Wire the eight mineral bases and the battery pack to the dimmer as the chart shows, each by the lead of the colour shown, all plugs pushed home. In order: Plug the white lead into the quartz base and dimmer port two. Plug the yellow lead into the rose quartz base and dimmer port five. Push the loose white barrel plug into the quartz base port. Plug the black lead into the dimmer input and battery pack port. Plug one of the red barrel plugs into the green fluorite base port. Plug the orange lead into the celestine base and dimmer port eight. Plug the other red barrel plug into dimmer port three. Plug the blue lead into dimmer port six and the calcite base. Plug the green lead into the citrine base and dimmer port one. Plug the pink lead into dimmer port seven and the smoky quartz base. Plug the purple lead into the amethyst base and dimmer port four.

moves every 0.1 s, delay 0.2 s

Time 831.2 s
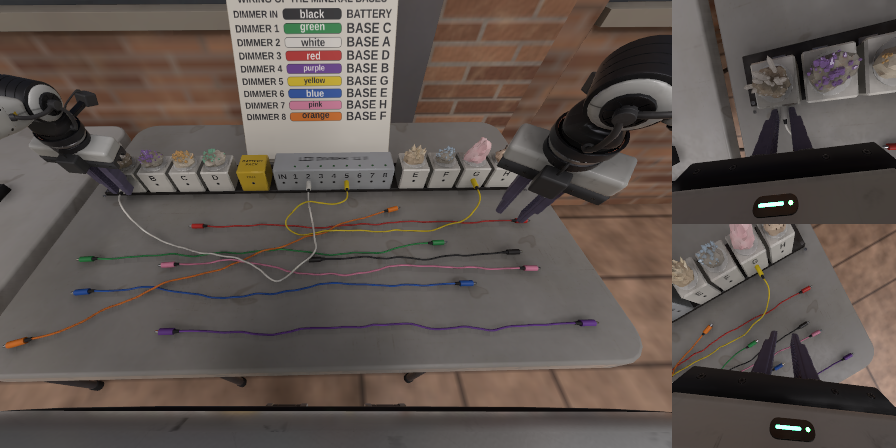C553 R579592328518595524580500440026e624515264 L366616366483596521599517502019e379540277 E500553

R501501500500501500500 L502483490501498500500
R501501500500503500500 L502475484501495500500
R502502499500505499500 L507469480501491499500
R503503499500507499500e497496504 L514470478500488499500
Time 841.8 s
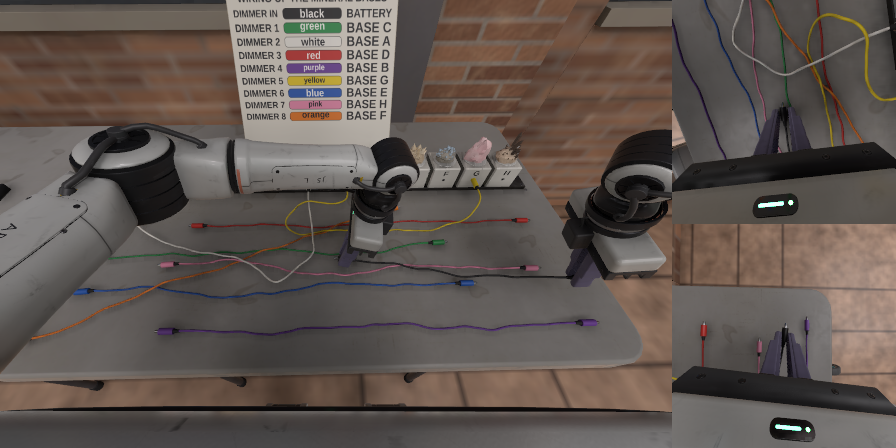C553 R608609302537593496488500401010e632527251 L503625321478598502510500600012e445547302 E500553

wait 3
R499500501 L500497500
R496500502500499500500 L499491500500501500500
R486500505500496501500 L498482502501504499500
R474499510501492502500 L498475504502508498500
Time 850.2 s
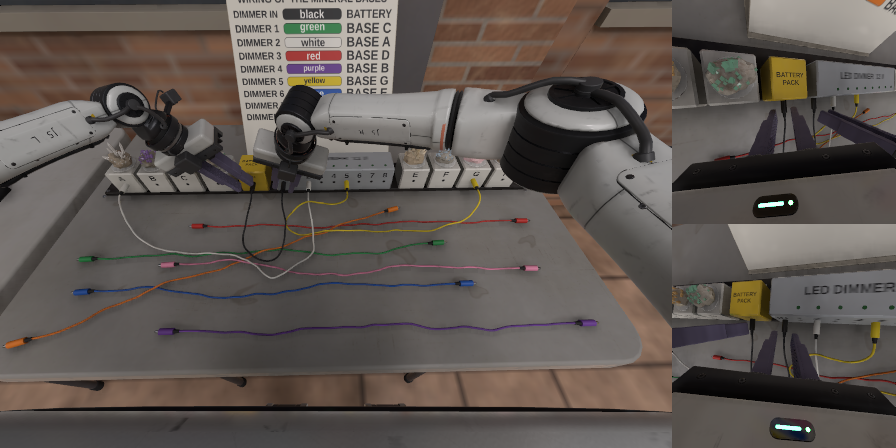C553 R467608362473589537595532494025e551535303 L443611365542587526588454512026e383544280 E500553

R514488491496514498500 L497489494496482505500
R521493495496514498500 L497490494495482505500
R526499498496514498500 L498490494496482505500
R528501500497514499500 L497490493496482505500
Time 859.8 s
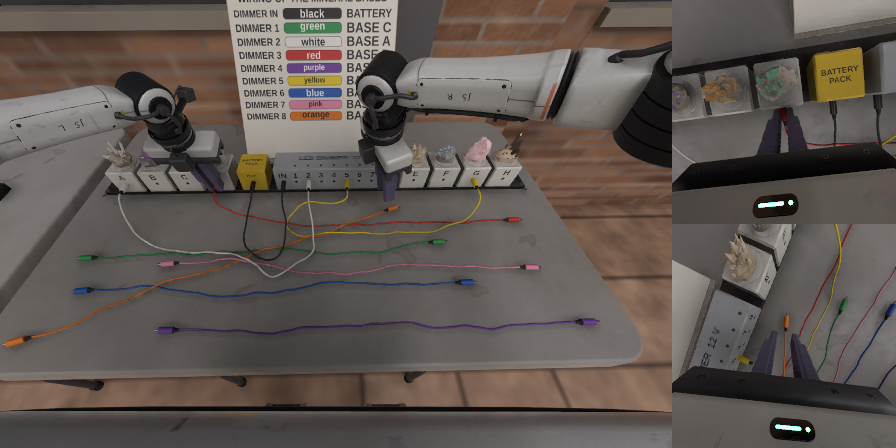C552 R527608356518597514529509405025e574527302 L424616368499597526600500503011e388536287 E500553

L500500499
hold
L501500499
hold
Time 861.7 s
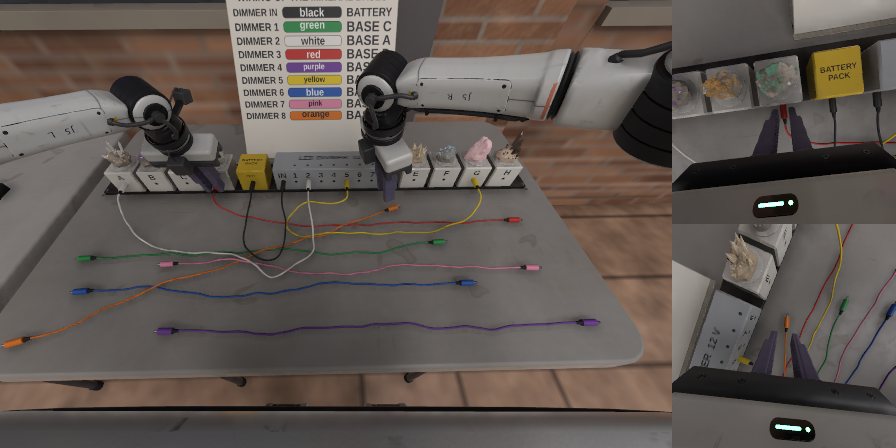C553 R527608355518597514529508405025e574527302 L424615366499596529600500503019e386536284 E500553

L499473484501489501500
L497472482500485501500
L493477478500482501500e494486493
L488484476501481502500
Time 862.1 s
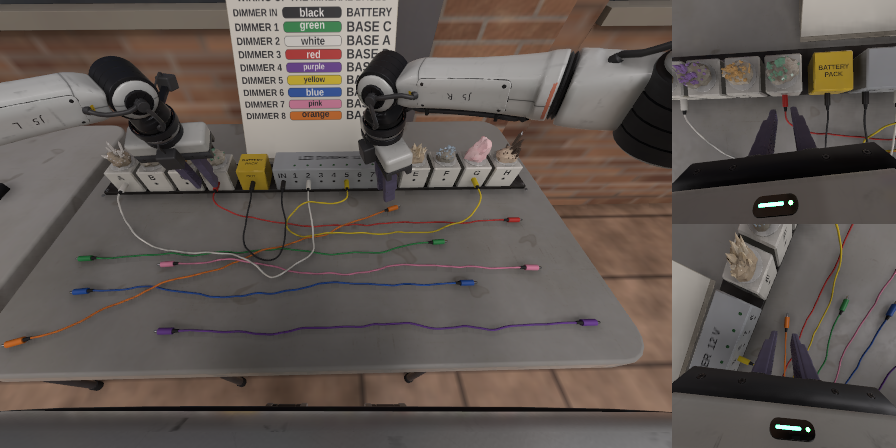C553 R527608355518597514529508405025e574527302 L423605360494595531599501516026e382532281 E500553

L482493473501481502500
L477500471500481501500
L476502470500481501500
L476502470501481502500
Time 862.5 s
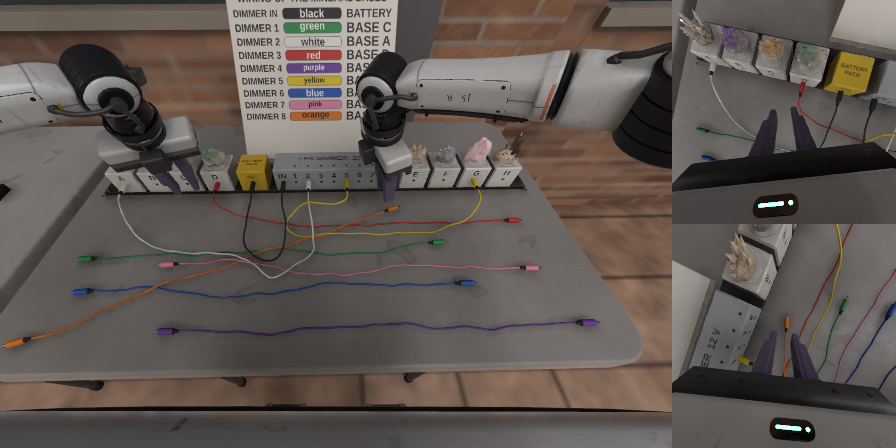C553 R527608355518597514529508405025e574527302 L417599349483594529590503543026e378528276 E500553

L476501470501481502500
L475502469500481502500
L476502469500481501500
L476502469501481501500
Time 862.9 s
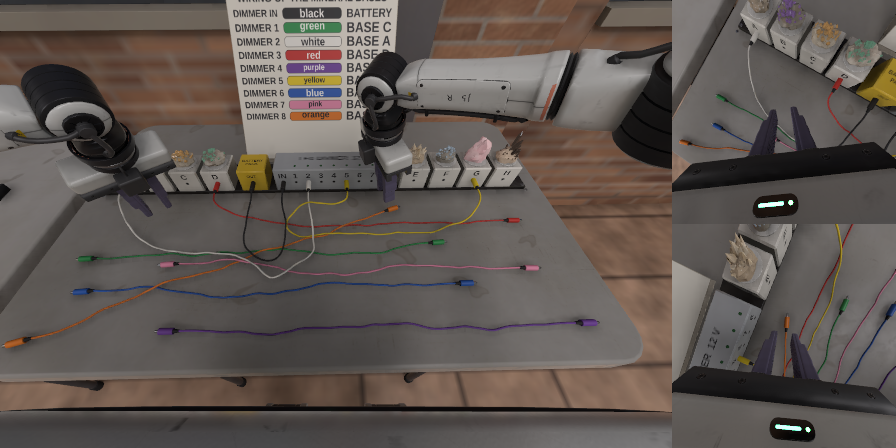C553 R527608355518597514529508405025e574527302 L406600336474593525574503567026e372529267 E500553

L476502469501481502500
L476502469500481502500
L476502469500481502500
L476502469500481502500
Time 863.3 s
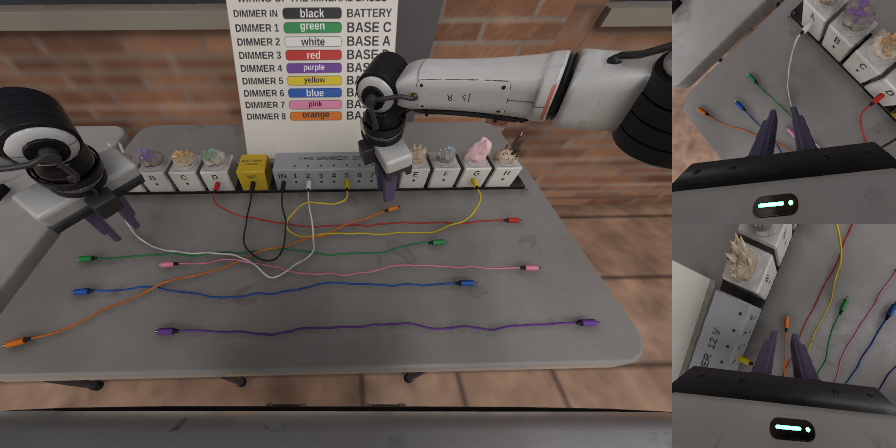C553 R527608355518597514529508405025e574527302 L395601322466592517551503586026e367531258 E500553

L477502469501481502500
L477501469501481501500
L476501468500481501500
L477502468500481502500
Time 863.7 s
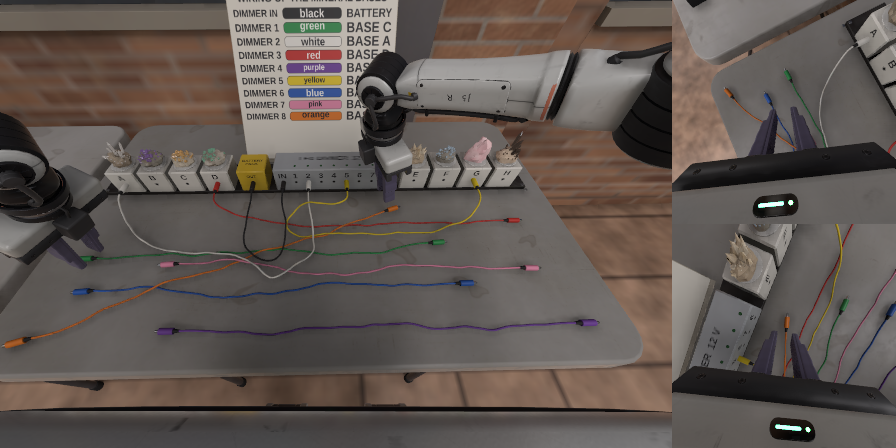C553 R527608355518597514529508405025e574527302 L386602310460591509528503596026e363532248 E500553

L477502469501481502500
L477502469501481502500
L478503469500481502500
L480504472500483501500
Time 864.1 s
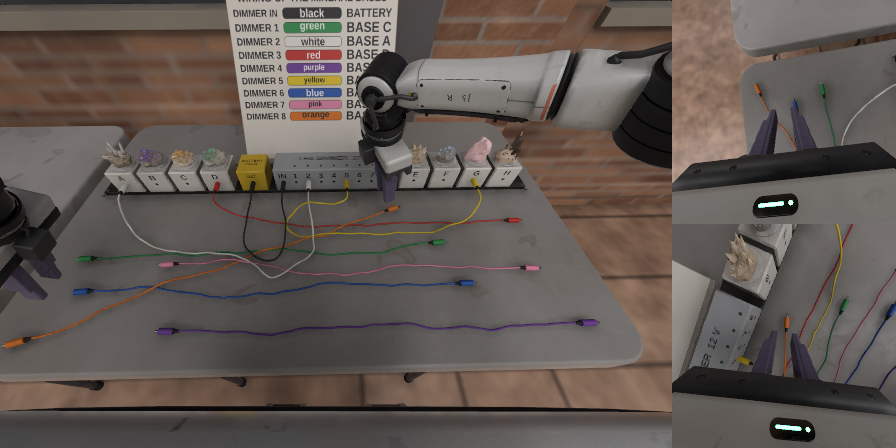C553 R527608355518597514529508405025e574527302 L376602296457590498499501600026e361534236 E500553

L484508478501487501500e501504481
L489512485501491501500e501504488
L495513492500495501500e501503497
L498512498
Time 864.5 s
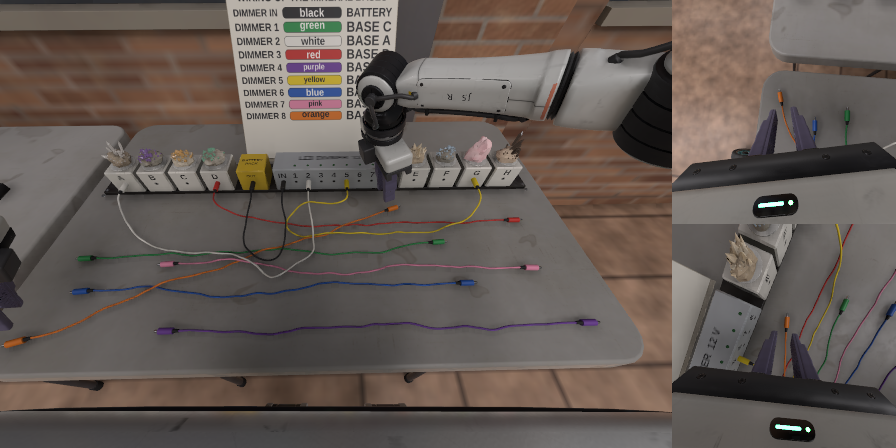C553 R527608355518597514529508405025e574527302 L366605283457590488472499596026e360534226 E500553

L500507500
hold
hold
R503504501500500499500 L496503499
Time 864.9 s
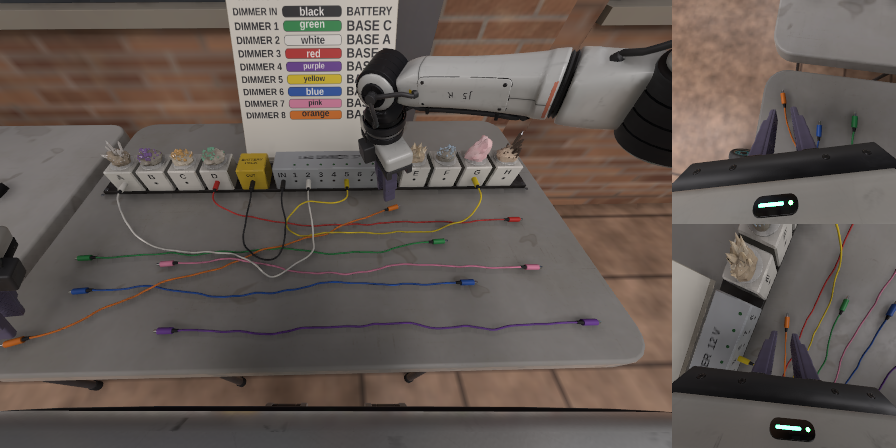C553 R527608355518597514529508405025e574527302 L366608282457589487469499595026e360535225 E500553

R505509502499499498500 L492507498
R509516503498498496500 L486513497500499499500
R512521504498498495500 L482518496500498499500
R511524503498498495500 L482521496499498500500
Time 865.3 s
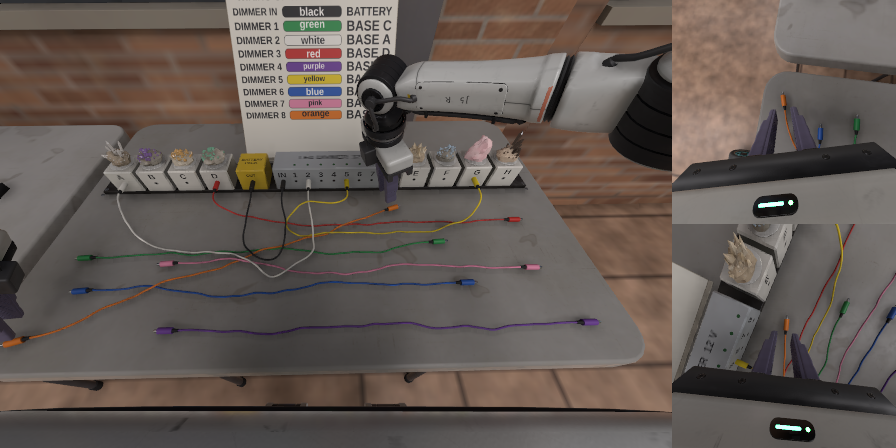C553 R529610356520597513531507405025e573528302 L363611281457590487469499595026e360535224 E500553

R509524502498498495500 L486522496
R505520502498498496500 L491520497
R503515501 L495516498
R502509501 L498510499
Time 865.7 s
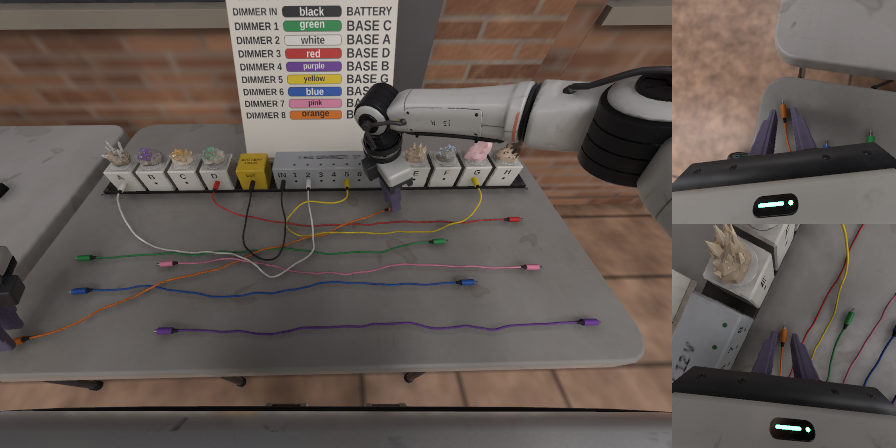C553 R533621357527596510534501406025e570533303 L356620279458589485467501594026e360535223 E500553

R501505500 L500505500
R500502500 L500502500
hold
R500501500500500500474 L500501500500499500474
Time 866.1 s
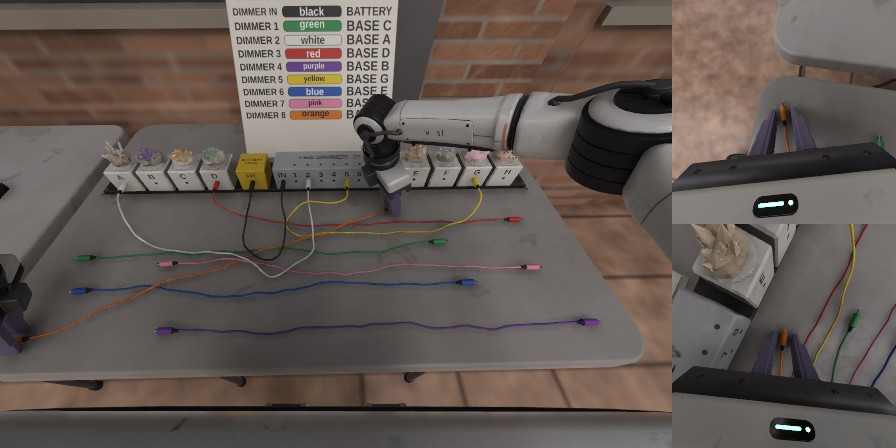C553 R534624357528596510534500406025e568536303 L355624279458589485467500594026e360535224 E500553

hold
hold
hold
hold
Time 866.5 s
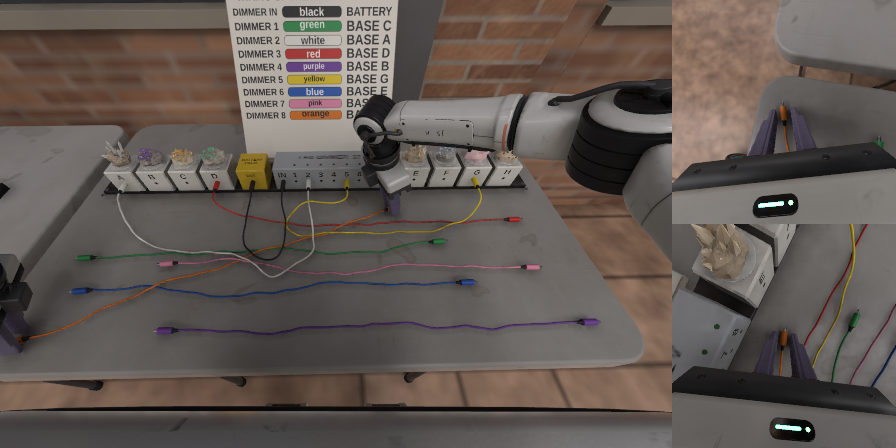C553 R534624358528596510534500406022e568536303 L355624279458589485466500594026e360535224 E500553

hold
hold
hold
hold
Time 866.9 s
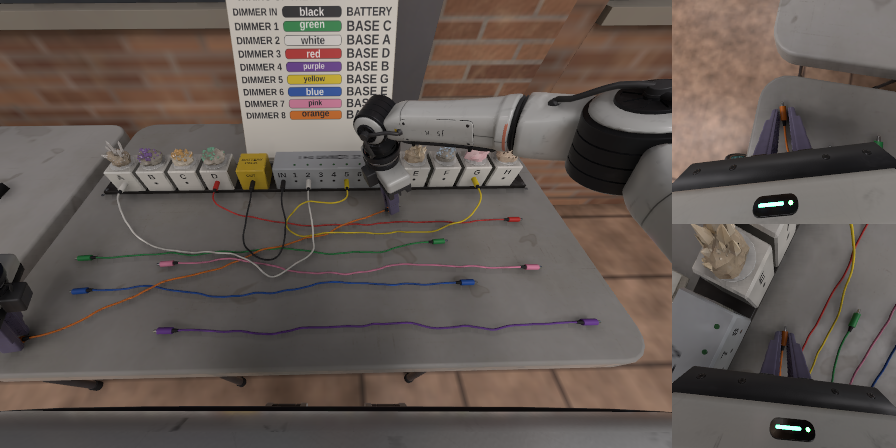C553 R534624358528596510534500406011e568536303 L355624279458589485466500594017e360535224 E500553

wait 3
R500496500 L500496500500501499500
R500491500500499500500 L502489502
R500485500500497500500 L507478508501504500500
R501482500500495500500 L512470514501507500500
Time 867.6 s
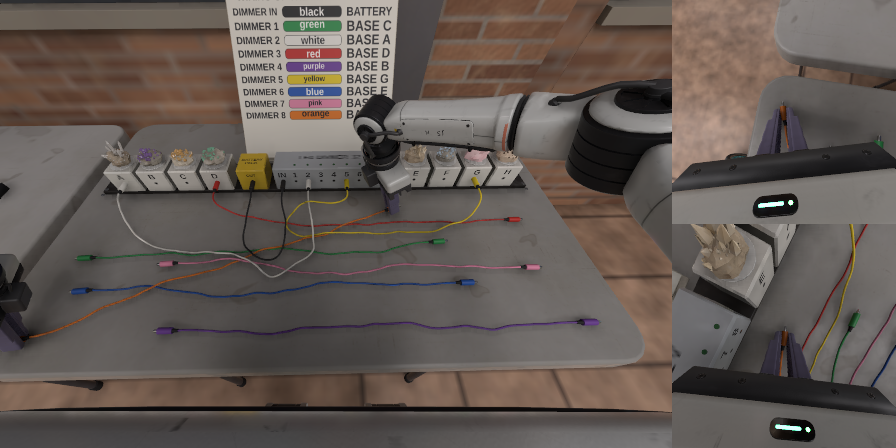C553 R534624357528596510534500406011e568536303 L355623279458590485467500594011e360535223 E500553

R501482500501493501500 L518468523501510499500
R501483500501491501500 L524471531502513498500
R502484501500491501500 L529479538502514498500
R502484501500491501500 L531489541502514499500
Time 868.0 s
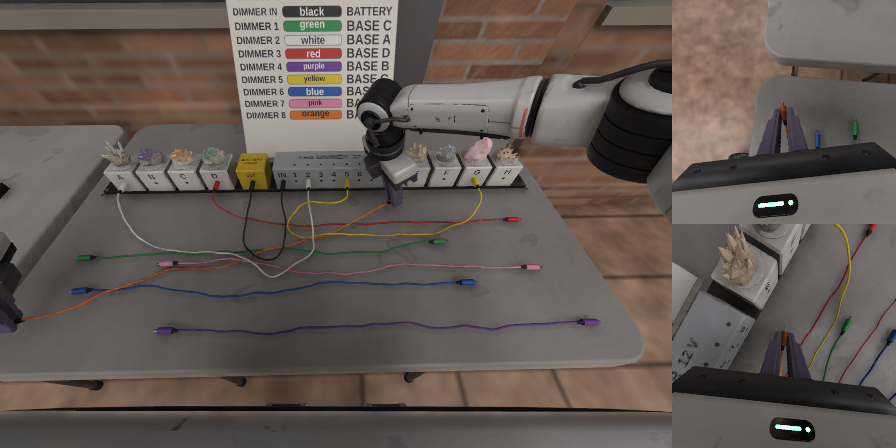C553 R534616357526596513541501409011e572531302 L360611286458590491477499597011e360534224 E500553

R502485500500490501500e506494498 L535496541503515498500e504494537
R503485499501490501500e513488496 L540498537503515498500
R506488497501491502500 L544498533503514498500
R509492496500491502500 L548500528503514498500
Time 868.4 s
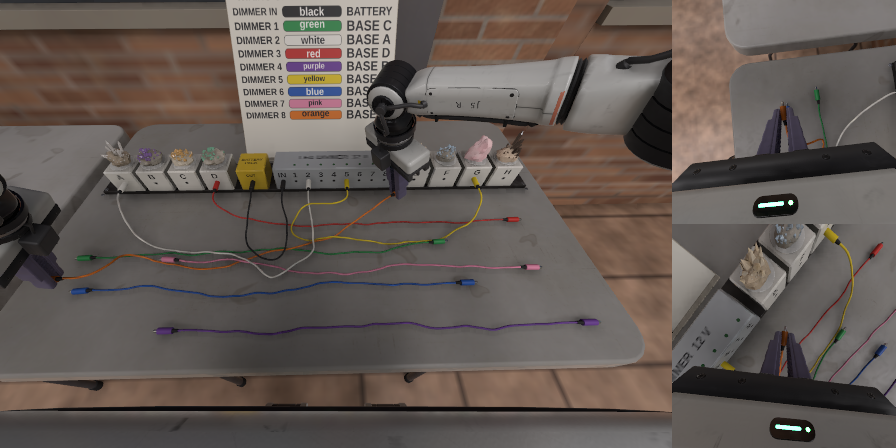C553 R535609357523596517554502416011e577527301 L375606302460592503498496600011e361533238 E500553

R511496496500491501500 L550499527503515498500
R513497497501490501500 L551499526503515497500
R515498497501490501500 L552500524503514497500
R516499497500491501500 L552499522503514498500
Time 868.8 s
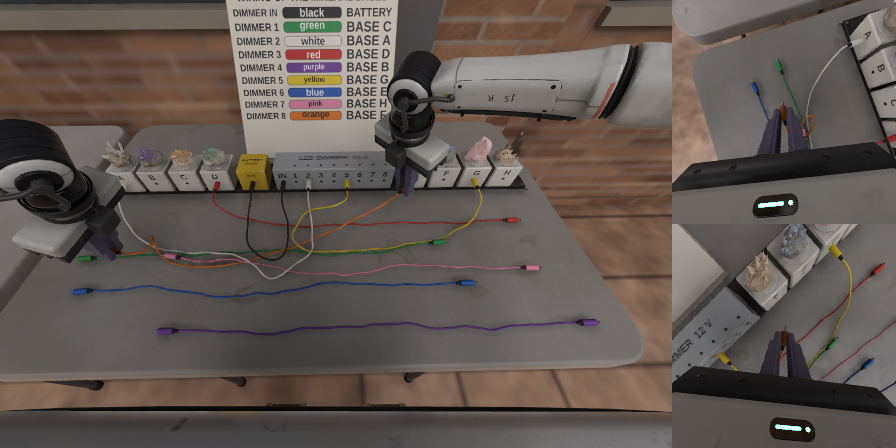C553 R538606356518596521564504423011e585524298 L392605315463592514517492598011e366531255 E500553

R516500498500491501500 L553499520502515498500e520496533
R515499499501490501500 L553500519502515498500e522495532
R515499499501490501500 L554499519503514498500e524497531
R515499499501491502500 L554499518503514497500e528499530
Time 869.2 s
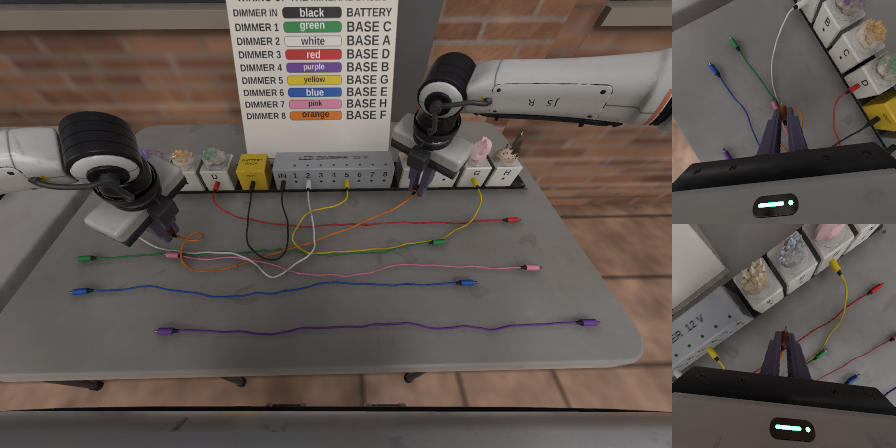C553 R544605355514596524575506434011e595524294 L416605325470592525538488592011e374530271 E500553

R515499498500491502500 L554499518503515498500
R515499499500490501500 L554499518503515498500
R515499499501490501500 L555499517503514497500
R515499499501491501500 L555499516503514497500e530501521
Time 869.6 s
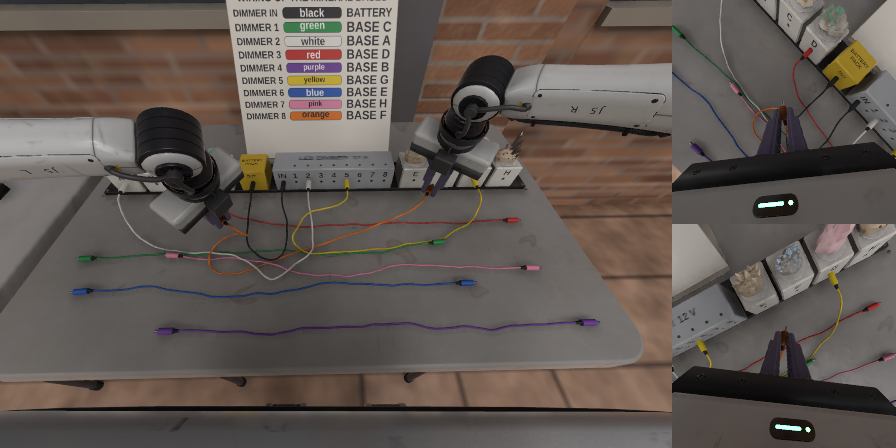C553 R552605354507596527584509447011e603524289 L442605334480592535559483579011e387530284 E500553

R515499499501491501500 L555499515503515498500e533500520
R515499499501491501500 L555499514503515498500e534501518
R516500499500490501500 L556499514503515498500e534502516
R515499499500490501500 L556498514503515498500e535502514
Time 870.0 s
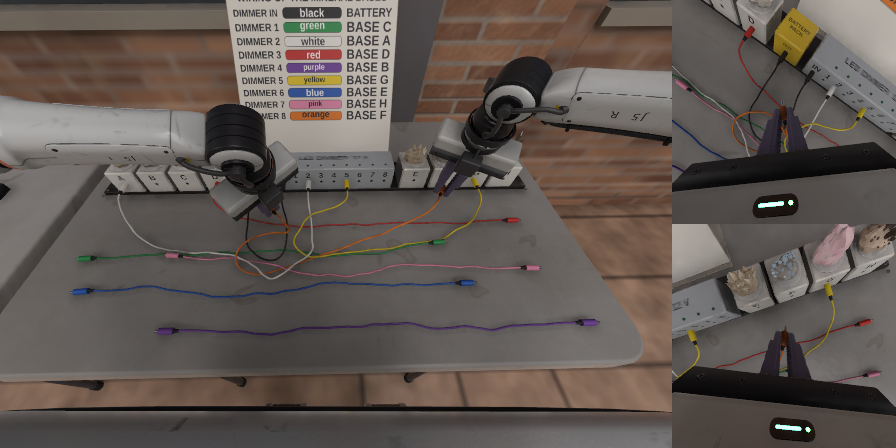C553 R558605354501596529591511460011e610525283 L467605341491591541574478563011e401530295 E500553

R515500500501491501500 L556499513503514497500e533502511
R513501500501491502500 L555499512503514497500
R510503502501490501500 L555498513503515498500
R506506505501490501500e503501497 L556498513503515498500
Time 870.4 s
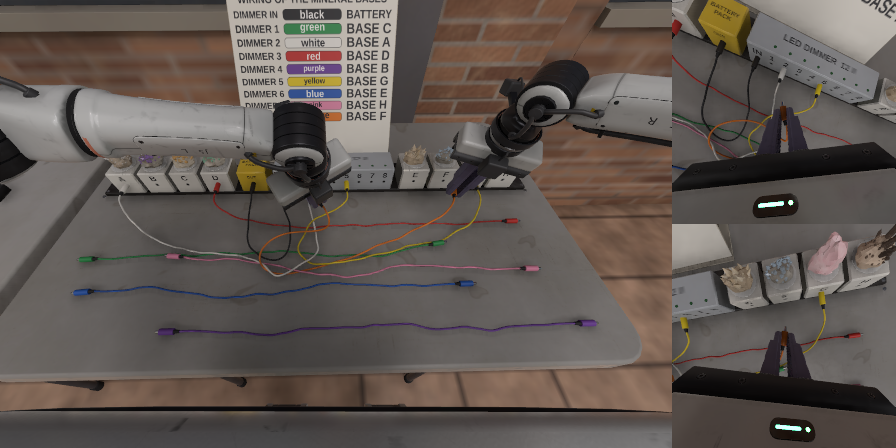C553 R565604354496595530596513474011e616526277 L492604347503589545586474544011e417531301 E500553

R502511507501491501500 L555501513503514497500
R500513509501491501500 L551503515503514497500
R499513509501491501500 L540510517503514498500
R499511508501492501500 L527517519503513498500
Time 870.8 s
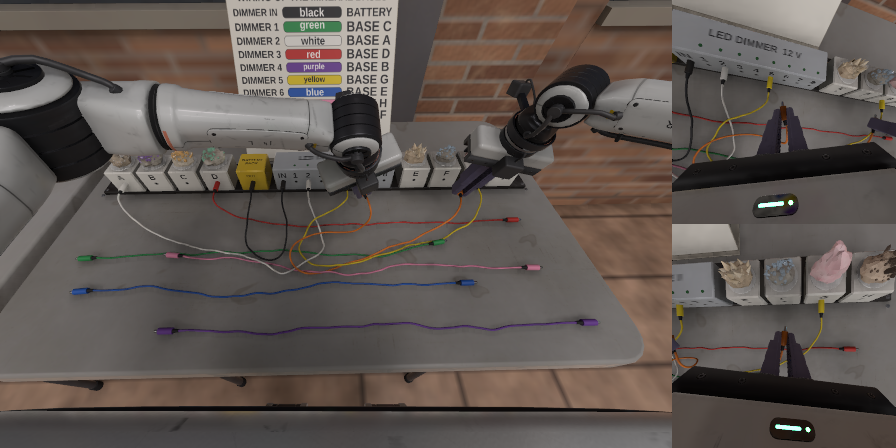C553 R568607356489595530598515489011e618528275 L516604353516587546593471524011e433533304 E500553

R499508506501494501500 L513518517502510498500
R499505504500496501500 L503515513501506498500
R499502502500498500500 L499509507501503499500
hold
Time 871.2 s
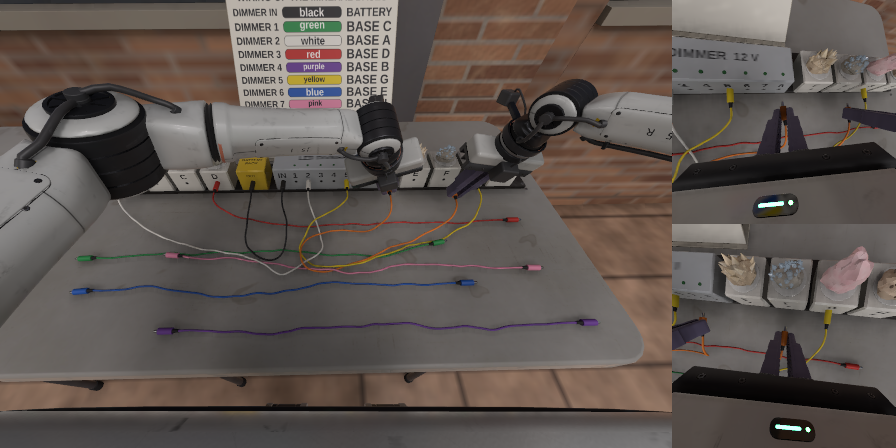C553 R568612359484594530599516501011e617531277 L529609360526585545595468505011e442539304 E500553

L499501500
hold
hold
L500500500
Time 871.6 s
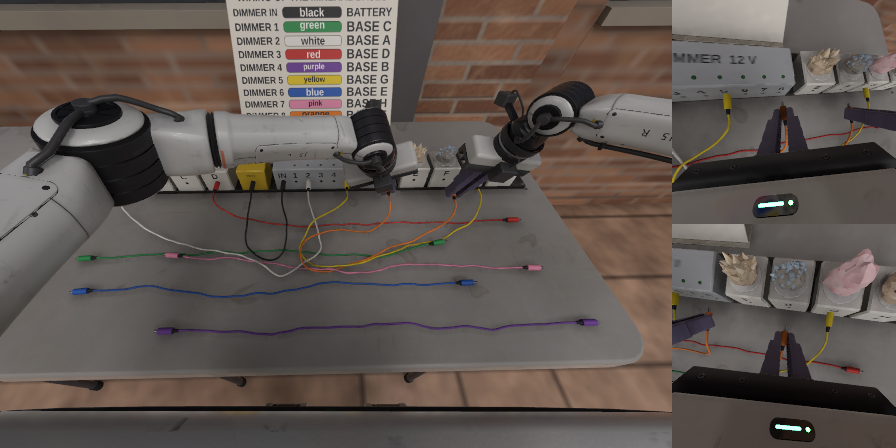C553 R568612359484594529599516503011e617531277 L529612362529585545594467502011e442541304 E500553

R500501502 L500501501
R500503506 L500502502
R500505511 L500505505
R500506515500500501500 L500507508
R500506517 L500507510
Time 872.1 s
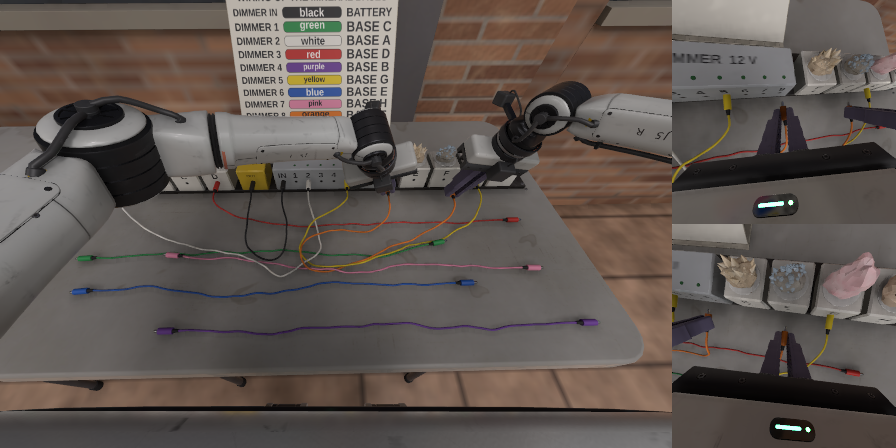C553 R568613361484594529599516503011e616532278 L529612362528585545594467502011e442541304 E500553

R500504516 L500504511
R499501514 L499501511
R500499513 L499499512
R500498513 L499498513501500501500
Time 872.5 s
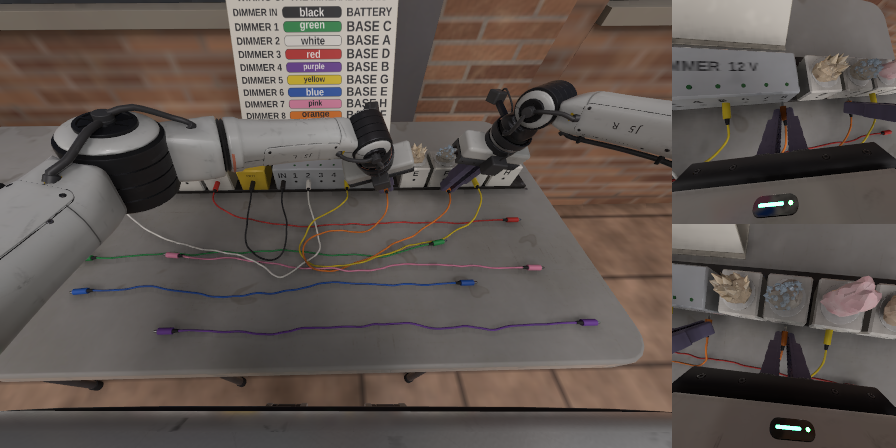C553 R567615368483594529598517503011e612534283 L529615367528585545594467502011e444543303 E500553

R500498516 L498497515
R500498517 L498497517
R500498515 L498496518
R501498515
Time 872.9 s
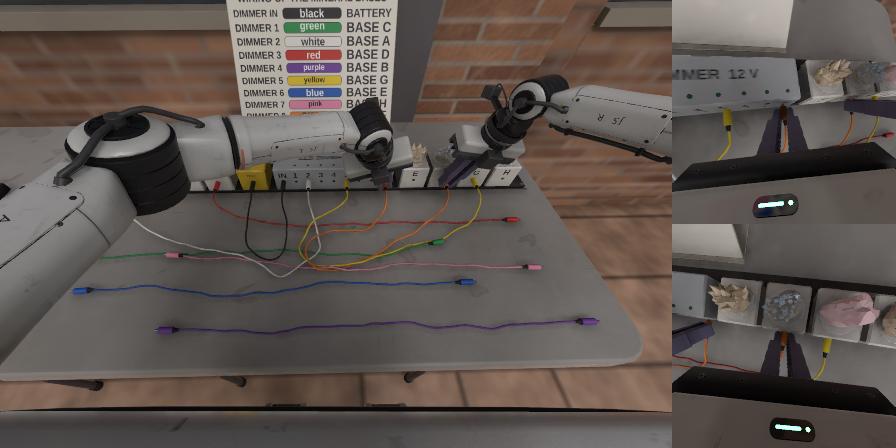C552 R567616372483595527598517503011e608535287 L529615369528586543595468502011e447544303 E500553

hold
R501498512 L499498511
R500499508 L499499507
R500500504 L500500504
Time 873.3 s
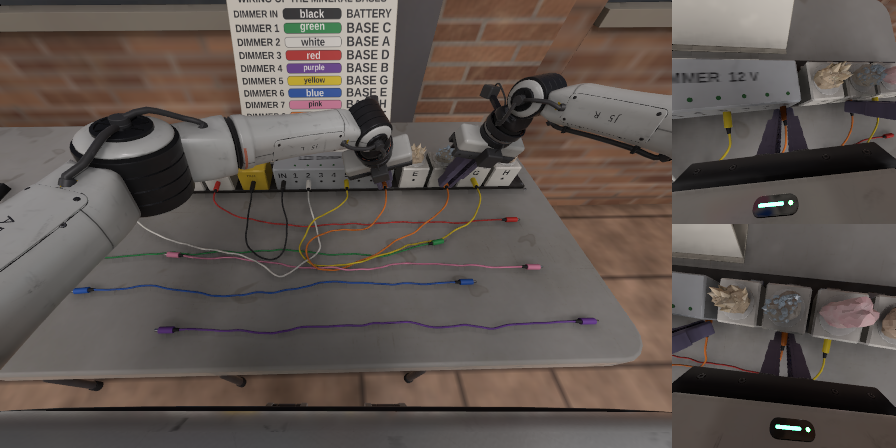C552 R567616372483595525598517503011e607535288 L529615371528586542595469502011e448544303 E500553

R500500502 L500501501
R500500501 L500501500
R500500501
hold
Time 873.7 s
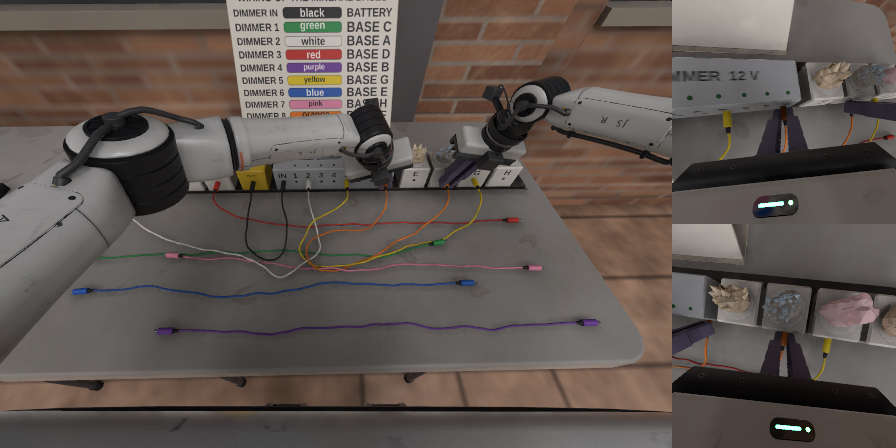C553 R567616371483594528599517503011e609535285 L529615370528585545595468502011e446544303 E500553

hold
R500500501500500500510 L500501500500500500510
R500500500500500500508 L500501500500500500508
hold
L500500500
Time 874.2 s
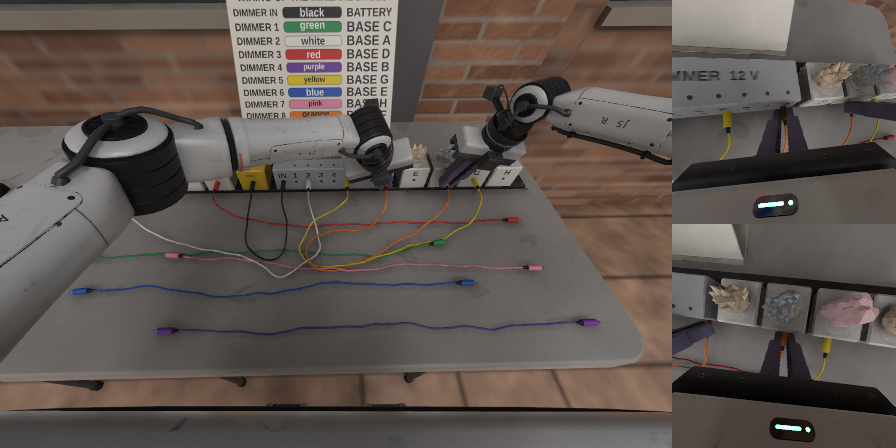C553 R567616371483594528599517503011e609535285 L529615370528585546595468502013e446544303 E500553

hold
hold
hold
hold
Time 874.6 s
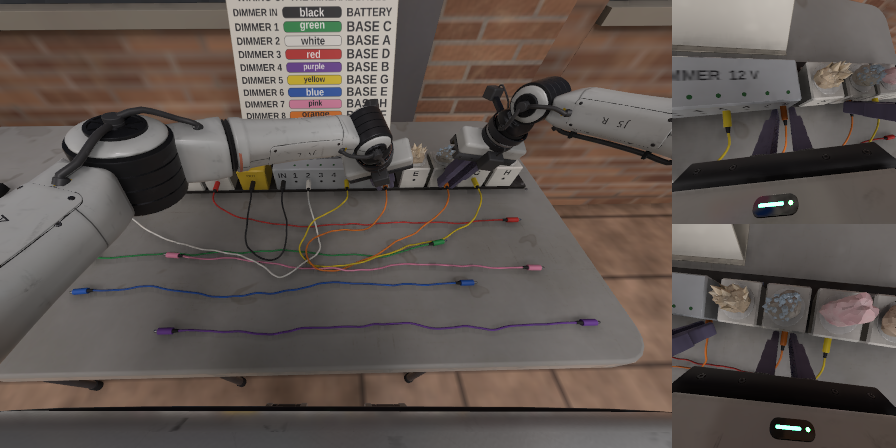C553 R567615371483594529599517503019e609535285 L529615370528585546595468502019e446544303 E500553

hold
R501497498 L499497497
R502494496500500500507 L498493494499499500507
R502489493500502500500 L497485489499498500500
R502486492500504500500 L496477483499495500500
R503486492500508499500 L492471479498491501500e491477502
